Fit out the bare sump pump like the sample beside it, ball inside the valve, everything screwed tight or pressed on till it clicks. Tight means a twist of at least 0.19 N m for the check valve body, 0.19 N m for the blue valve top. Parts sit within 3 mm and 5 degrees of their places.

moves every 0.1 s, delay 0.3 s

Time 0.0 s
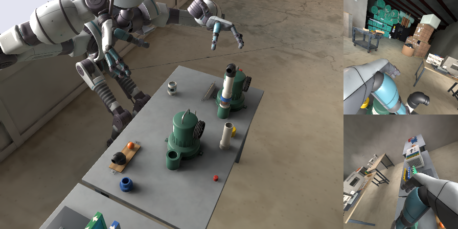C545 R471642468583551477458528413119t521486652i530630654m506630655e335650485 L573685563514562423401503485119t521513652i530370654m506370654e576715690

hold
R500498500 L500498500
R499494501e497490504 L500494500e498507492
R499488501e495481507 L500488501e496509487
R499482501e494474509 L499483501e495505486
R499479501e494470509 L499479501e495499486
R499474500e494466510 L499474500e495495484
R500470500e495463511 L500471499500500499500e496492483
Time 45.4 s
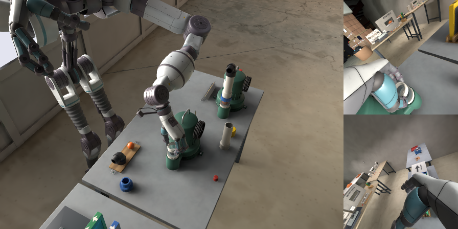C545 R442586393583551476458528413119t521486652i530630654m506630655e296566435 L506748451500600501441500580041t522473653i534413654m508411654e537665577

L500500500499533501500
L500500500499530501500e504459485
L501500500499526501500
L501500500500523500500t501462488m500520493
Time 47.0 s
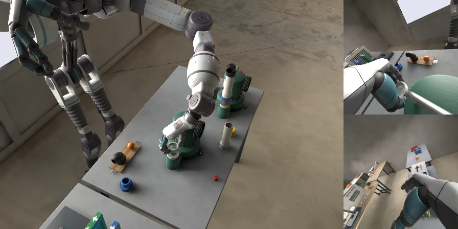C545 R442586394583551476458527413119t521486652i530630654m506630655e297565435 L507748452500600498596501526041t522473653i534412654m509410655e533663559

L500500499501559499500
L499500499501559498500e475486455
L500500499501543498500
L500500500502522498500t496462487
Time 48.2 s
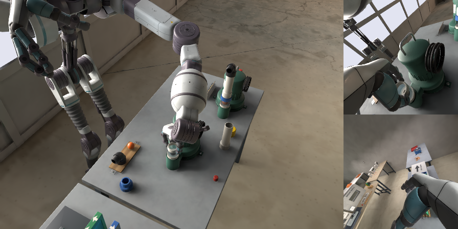C545 R442586393583551476458528413119t521486652i530630654m506630655e297566435 L506748451499600499540499408040t529472653i534411654m507413654e518656527

L497499499500503500500
hold
Lt492468490i499511497m500518494
Lt493485497i499505499m500509498
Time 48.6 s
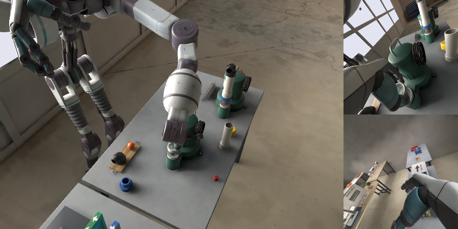C545 R443586393583551476458528413119t521486652i530630654m506630655e297566435 L508748451500600500514500401037t529471653i534416654m509411654e518654526

Lt500501500i499500500m500501500
Li500499500m499500500
L496500499t499501500m500499500
Li500499500
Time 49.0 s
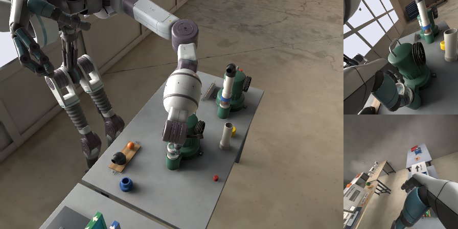C545 R443586393583551476458528413119t521486652i530630654m506630655e297566435 L508748451500600500514500401038t529472653i534416654m509410655e518654525

Lt498501500i499499500m500498500
Lt496505500i499495500m500495500
Lt493508500i499491500m500492499
Lt492507500i499490500m500495499
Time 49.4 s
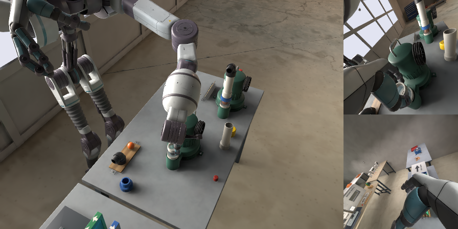C545 R443586393583551476458528413119t521486652i530630654m506630655e296566435 L507748451499600500512500401043t530474653i535413654m509409655e517653525

Lt495503500i500494501m500499500
Lt498500500i500499500
Li501500500m500501500
L500499500500485500500
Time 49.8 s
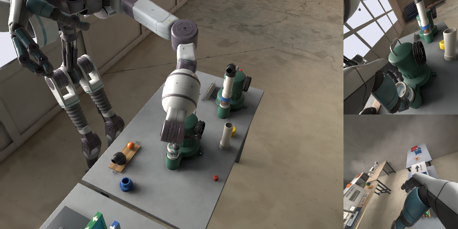C545 R442586393583551476458528413119t521486652i530630654m506630655e296566435 L507748451499600500512500401059t523482653i533403654m509402654e517654525

L500498500500464500500t499500500e505510511
L501498501500450501500
L501498501500446501500e516512527
L501499501500445501500i499500500
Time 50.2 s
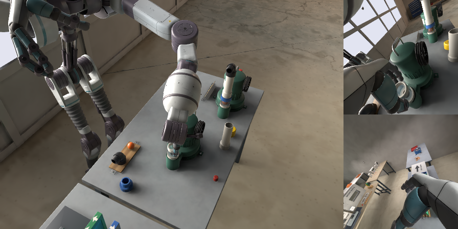C545 R442586393583551476458528413119t521486652i530630654m506630655e296566435 L507748451500600499533499406058t522481653i534403654m509403654e518656527

L501497500500445501500e524509542
L500497501499445502500
L500497501499445502500e526505555
L501497501499445501500
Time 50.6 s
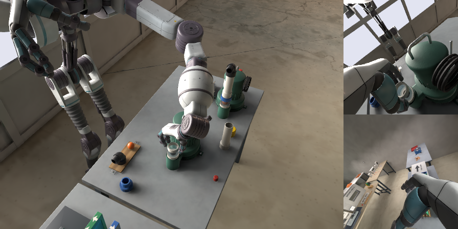C545 R443586393583551476458528413119t521486652i530630654m506630655e296566435 L507747451501600500589499455058t521481653i533403654m509403654e525660539

L500496501499445501500e522497558
L499498501498448502500e520495554
L500497501498453502500e517485545
L499497501498458501500e514477533
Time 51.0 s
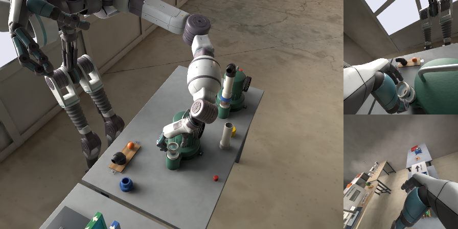C545 R443586393583551476458528413119t521486652i530630654m506630655e296566435 L507746451501600501596499529058t521481653i533403654m509403654e534661561

L499497500498465501500
L499499500498471501500e507476514
L500500501499475501500
L500498500499476500500
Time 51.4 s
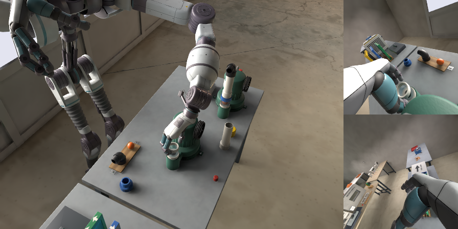C545 R443586393583551476458528413119t521486652i530630654m506630655e296566435 L507745451500600500563500578058t521481653i533403654m509403654e540653574

L498499501500476500500e503488505
L498499501500476500500e501509512
L499499501500475500500e499530518
L501498500499475500500e497538519
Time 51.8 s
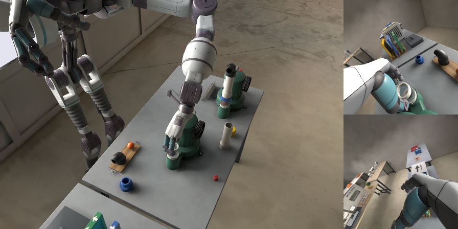C545 R443586393583551476458528413119t521486652i530630654m506630655e297566435 L507745451500600500532500595058t521481653i533403654m509403654e541644576

L501499500500472500500
L501499500500467500500
L500498499500462500500
L499499500500456499500
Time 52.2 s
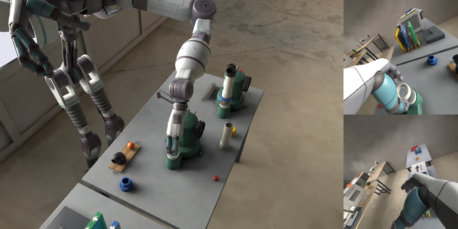C545 R443586394583551476458528413119t521486652i530630654m506630655e297566435 L507744451499600500497500600058t521481653i533403654m509403654e540657583

L500498500500451499500t500501500i500499500m500499500e487530477
L499494500500462499500t500504500i500496500m500495500
L500489500500481499500t500506500i500494500m500494500
L500478500
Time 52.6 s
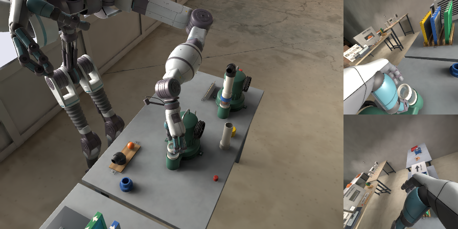C545 R442586393583551476458528413119t521486652i530630654m506630655e297566435 L507743451499600499441500581058t521481653i533403654m509403654e537669579

L500466501e505482497
L500454501e507475497
L500447501e507472498
L500449501e506474498
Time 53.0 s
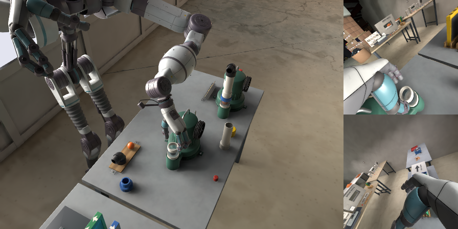C545 R443586393583551476458528413119t521486652i530630654m506630655e297566435 L507735451499600499428501570069t521487653i533397654m509397654e536668576

L500451500e505475497
L500463501e504481497
L500473500e502486497
L500487500
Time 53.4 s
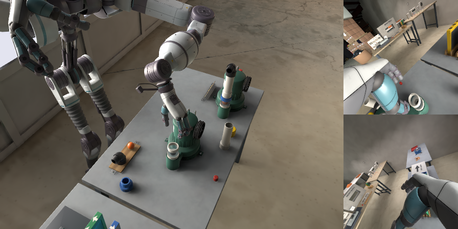C545 R442586393583551476458528413119t521486652i530630654m506630655e296566435 L507714451500600499428501570070t521487653i533397654m509397654e539657576

hold
hold
hold
hold
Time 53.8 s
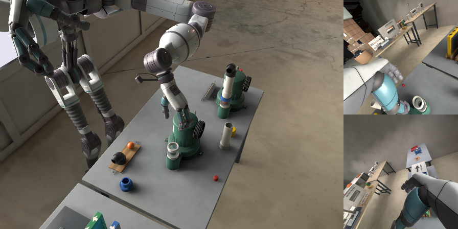C545 R442586393583551476458528413119t521486652i530630654m506630655e296565435 L507707451500600499429500570070t521487653i533397654m509397654e540653575

R500500500
R500502500502500499500
R499506499504500497500e497505499
R499510498507501494500e495508498
R499513497510501492500e493510497
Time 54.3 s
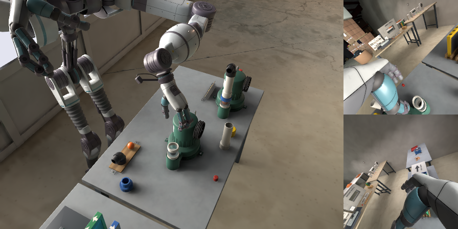C545 R443586393583551477458528414119t521486652i530630654m506630655e296566435 L507707451500600499429500570070t521487653i533397654m509397654e540653575

R499516497513502490500e491513496
R499519497515502488500e490516496
R499523498518503487500e489520495
R500523499521503485500e488524494 L500499500
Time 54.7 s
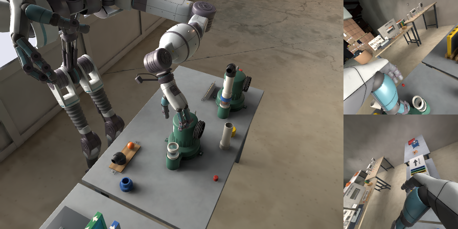C545 R442591393587545482461544419119t521486652i530630654m506630655e294570434 L507707451500600499429500570070t521487653i533397654m509397654e540653575

R501525499525504482500e487526493
R502527500528505480500e487530492
R503527501531506479500e487532492
R505530503534507479500e489536490
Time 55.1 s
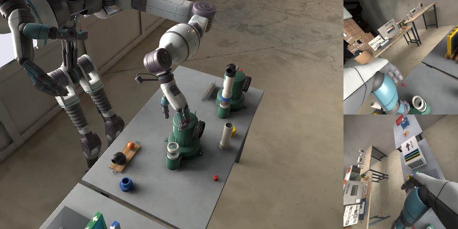C545 R443600392595530488470573438119t521486652i530630654m506630655e289579431 L507707451500600499429500570070t521487653i533397654m509397654e540654575

R508527503536508477500e490538490
R510527504539508477500e492541489
R512527504542509476500e495544488
R513526504546510476500e497547488
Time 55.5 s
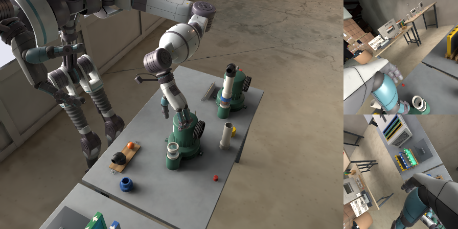C545 R445610393599505487493598482119t521486652i530630654m506630655e284593428 L507707451500600499429500570070t521487653i533397654m509397654e540653575

R516526504549510477500e500548487
R518527504551510477500e504552486
R521525504553510478500e509553485
R524523504556510478500e512551485
